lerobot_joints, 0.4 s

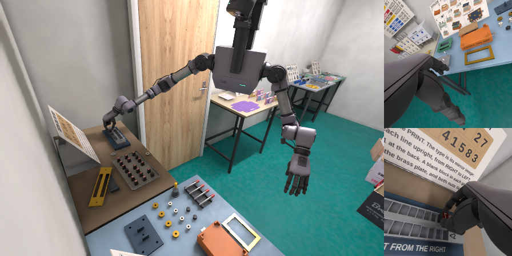R joints -4 54 60 38 -34 34, 367 -771 67, 2 -1 -100, 70 -72 2, 4, tips 15 34 124, 22 59 125, 5 45 63, -12 43 55, -28 40 51. L joints 3 30 117 25 -80 13, 487 386 198, 0 0 -100, -100 0 0, 96, tips 15 12 123, 26 -105 124, 5 -106 125, -16 -106 122, -40 -102 103. Torso joints 594. Base. Camera 1214 162 795, -81 -29 -51, -38 92 8
{"right_j1.pos": -4.3, "right_j2.pos": 54.0, "right_j3.pos": 59.8, "right_j4.pos": 38.0, "right_j5.pos": -34.4, "right_j6.pos": 34.3, "right_grip.pos": 4, "right_thumb_x.pos": 15.5, "right_thumb_y.pos": 33.6, "right_thumb_z.pos": 123.7, "right_index_x.pos": 21.5, "right_index_y.pos": 59.5, "right_index_z.pos": 125.4, "right_middle_x.pos": 5.0, "right_middle_y.pos": 45.0, "right_middle_z.pos": 62.6, "right_ring_x.pos": -11.8, "right_ring_y.pos": 43.2, "right_ring_z.pos": 55.4, "right_little_x.pos": -27.8, "right_little_y.pos": 40.3, "right_little_z.pos": 51.2, "left_j1.pos": 3.3, "left_j2.pos": 30.2, "left_j3.pos": 116.7, "left_j4.pos": 25.2, "left_j5.pos": -80.0, "left_j6.pos": 13.3, "left_grip.pos": 100, "left_thumb_x.pos": 15.0, "left_thumb_y.pos": 12.0, "left_thumb_z.pos": 123.1, "left_index_x.pos": 25.9, "left_index_y.pos": -105.4, "left_index_z.pos": 124.4, "left_middle_x.pos": 5.0, "left_middle_y.pos": -106.2, "left_middle_z.pos": 125.3, "left_ring_x.pos": -16.1, "left_ring_y.pos": -106.3, "left_ring_z.pos": 121.7, "left_little_x.pos": -39.7, "left_little_y.pos": -102.0, "left_little_z.pos": 103.2, "t1.pos": 594.2, "forward.pos": 0.0, "left.pos": 0.0, "turn_left.pos": 0.0}

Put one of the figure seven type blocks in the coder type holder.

{"right_j1.pos": -3.4, "right_j2.pos": 53.3, "right_j3.pos": 58.9, "right_j4.pos": 37.8, "right_j5.pos": -34.1, "right_j6.pos": 33.5, "right_grip.pos": 0, "right_thumb_x.pos": 16.5, "right_thumb_y.pos": 37.6, "right_thumb_z.pos": 122.7, "right_index_x.pos": 21.0, "right_index_y.pos": 55.4, "right_index_z.pos": 123.9, "right_middle_x.pos": 5.0, "right_middle_y.pos": 45.0, "right_middle_z.pos": 62.5, "right_ring_x.pos": -11.7, "right_ring_y.pos": 43.2, "right_ring_z.pos": 55.3, "right_little_x.pos": -27.6, "right_little_y.pos": 40.4, "right_little_z.pos": 51.2, "left_j1.pos": 3.3, "left_j2.pos": 30.3, "left_j3.pos": 116.7, "left_j4.pos": 25.2, "left_j5.pos": -80.0, "left_j6.pos": 13.3, "left_grip.pos": 100, "left_thumb_x.pos": 15.0, "left_thumb_y.pos": 11.9, "left_thumb_z.pos": 123.1, "left_index_x.pos": 25.9, "left_index_y.pos": -105.4, "left_index_z.pos": 124.4, "left_middle_x.pos": 5.0, "left_middle_y.pos": -106.2, "left_middle_z.pos": 125.3, "left_ring_x.pos": -16.1, "left_ring_y.pos": -106.3, "left_ring_z.pos": 121.7, "left_little_x.pos": -39.7, "left_little_y.pos": -102.0, "left_little_z.pos": 103.2, "t1.pos": 594.2, "forward.pos": 0.2, "left.pos": -0.2, "turn_left.pos": 0.0}
